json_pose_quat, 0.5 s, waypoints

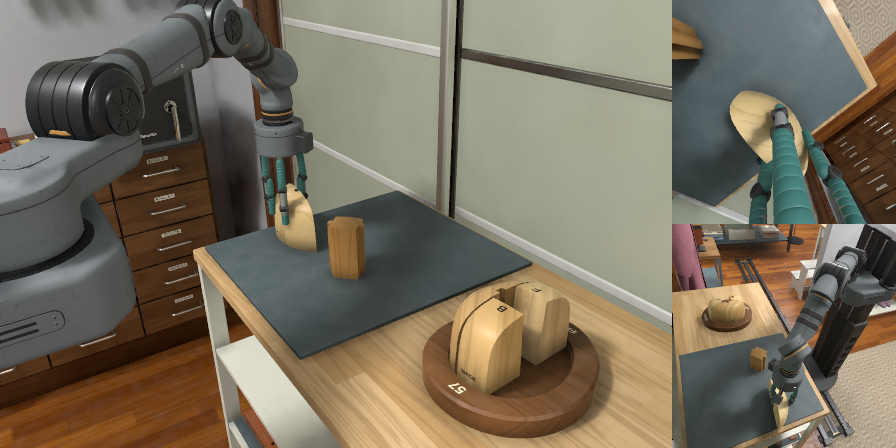R 557 415 78, 0 1 -100, -100 0 0, 57. Base. Camera 79 -654 612, 44 78 -44, 86 -51 -5
{"arm": {"position": [0.557, 0.415, 0.078], "rotation": [0.002, -0.707, 0.707, 0.002], "gripper": 0.057}, "base": [0.000, 0.000, 0.000]}

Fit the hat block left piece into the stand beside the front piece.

{"arm": {"position": [0.559, 0.406, 0.202], "rotation": [0.002, -0.785, 0.620, 0.004], "gripper": 0.048}}
